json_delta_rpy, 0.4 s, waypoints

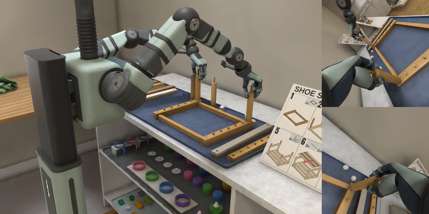R 635 -263 157, 0 0 -100, 94 -33 0, 18, tips 11 24 104, 21 54 106, 5 54 105, -8 36 47. L 641 63 157, 1 0 -100, -4 100 0, 18, tips 13 -24 104, 20 -55 105, 4 -54 105, -9 -37 47. Base. Camera -428 -1072 634, 55 75 -38, 80 -60 -2

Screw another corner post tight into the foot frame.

{"right": {"position": {"x": 2.0, "y": 1.4, "z": 0.0}, "rotation": {"roll": 0.0, "pitch": 0.0, "yaw": -0.3}, "grip": 0.04, "thumb": {"thumb_x": 12.0, "thumb_y": 25.0, "thumb_z": -10.0}, "index": {"index_x": -3.9, "index_y": -17.6, "index_z": -6.9}, "middle": {"middle_x": -0.1, "middle_y": -10.1, "middle_z": -4.1}, "ring": {"ring_x": 0.0, "ring_y": -0.4, "ring_z": -0.1}}, "left": {"position": {"x": 0.5, "y": 0.6, "z": -1.2}, "rotation": {"roll": 0.0, "pitch": 0.1, "yaw": 1.0}, "grip": 0.03, "thumb": {"thumb_x": 0.9, "thumb_y": -24.5, "thumb_z": -10.0}, "index": {"index_x": -1.6, "index_y": 14.2, "index_z": -5.0}, "middle": {"middle_x": 0.7, "middle_y": 11.3, "middle_z": -5.0}, "ring": {"ring_x": 0.5, "ring_y": 0.5, "ring_z": -0.6}}, "base": {"forward": 0.1, "left": 0.1, "turn_left": 0.0}}
